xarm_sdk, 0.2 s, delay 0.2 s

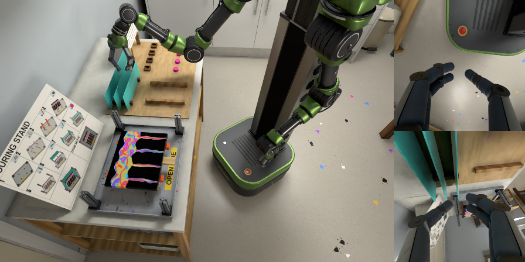R 625 -376 987, 22 52 -82, -84 52 11, 24, tips 0 -21 146, 12 20 147, -12 20 147. L 147 223 532, 5 0 -100, -100 0 -5, 20, tips 0 19 145, 12 -18 146, -12 -18 146. Base. Camera 779 592 1748, -28 -50 -82, -86 51 -2
right.set_servo_cartesian([625.3, -375.7, 987.3, 172.5, 33.8, -126.0])
right.set_gripper_position(165)
right.move_thumb(0.0, -21.3, 145.8)
right.move_index(11.5, 20.4, 146.8)
right.move_middle(-11.5, 20.3, 146.9)
left.set_servo_cartesian([147.0, 223.0, 531.7, -177.4, 0.0, -90.0])
left.set_gripper_position(133)
left.move_thumb(0.0, 19.1, 145.3)
left.move_index(11.5, -17.8, 146.5)
left.move_middle(-11.5, -17.8, 146.5)
base.move(0.0, 0.0, 0.0)

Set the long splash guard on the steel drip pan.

right.set_servo_cartesian([651.4, -469.2, 961.9, 173.2, 34.7, -126.1])
right.set_gripper_position(166)
right.move_thumb(0.0, -21.5, 145.8)
right.move_index(11.5, 20.6, 146.8)
right.move_middle(-11.5, 20.2, 147.1)
left.set_gripper_position(134)
left.move_thumb(0.0, 19.6, 146.1)
left.move_index(11.5, -17.6, 147.0)
left.move_middle(-11.5, -17.6, 147.0)
